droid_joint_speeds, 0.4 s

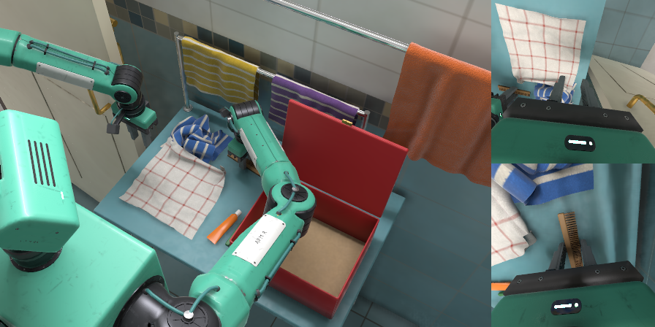R joints 68 1 -90 49 -106 75 -34, 691 26 15, 0 0 -100, 99 -11 0, 30. L joints 102 50 -121 114 89 -68 62, 518 251 164, 0 0 -100, 0 100 0, 33. Torso joints 690. Base. Camera -87 -480 1328, 48 31 -82, 53 -85 -1

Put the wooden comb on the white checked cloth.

[0.00, 0.02, 0.00, 0.02, 0.00, -0.01, 0.00, 0.77, 0.00, 0.00, 0.00, 0.00, 0.00, 0.00, 0.00, 0.70, 0.000, 0.000, 0.000, 0.000]
